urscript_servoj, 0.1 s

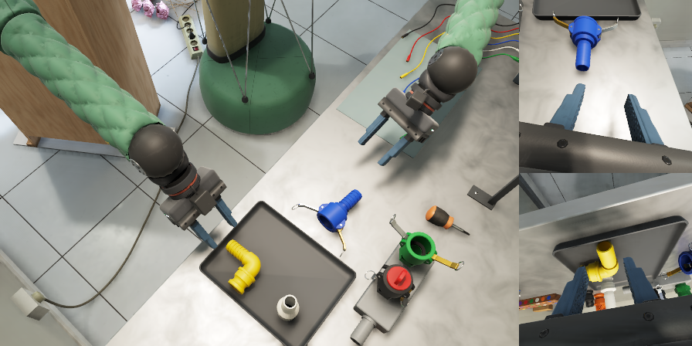R joints 32 97 -38 101 95 -45 0, 702 -759 67, 60 7 -79, -11 99 1, 46. L joints 86 0 -85 72 -72 51 -38, 791 -411 79, -9 -73 -68, -98 18 -6, 52. Torso joints 493. Camera 954 -899 844, -33 32 -89, 69 73 0
servoj([0.5503, 1.6998, -0.6553, 1.7542, 1.6649, -0.7889, -0.0083]) # right
rq_move(148) # right
servoj([1.4960, 0.0073, -1.4874, 1.2650, -1.2568, 0.8904, -0.6608]) # left
rq_move(135) # left
set_torso([0.493])

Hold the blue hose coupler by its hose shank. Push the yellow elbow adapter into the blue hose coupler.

servoj([0.5476, 1.6968, -0.6551, 1.7575, 1.6488, -0.7777, 0.0039]) # right
servoj([1.4650, -0.0487, -1.4914, 1.1813, -1.2818, 0.7877, -0.5681]) # left
